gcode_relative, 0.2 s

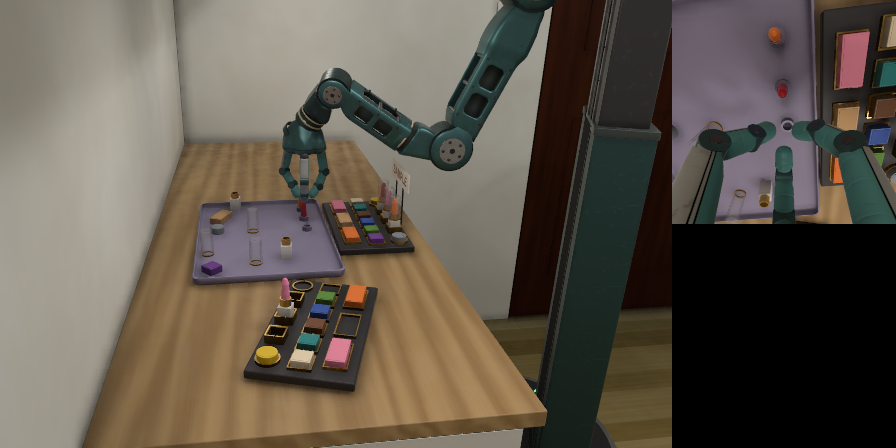R 496 105 83, 0 1 -100, -98 20 0, 20, tips 0 -18 152, 16 9 153, -16 9 153. Base. Camera 90 1280 510, 25 -89 -37, -96 -28 2

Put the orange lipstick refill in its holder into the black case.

G91 G1 X19.9 Y-43.8 Z2.1 A-0.1 B-0.1 C-6.1 S20.5
